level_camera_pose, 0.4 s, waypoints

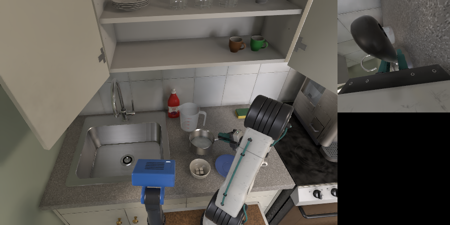R 273 887 774, -69 36 63, 29 93 -22, 19. Camera 963, -1 67 74, 100 2 0
R568722444431536563529593478019

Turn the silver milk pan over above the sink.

R568713444431535563527594478000
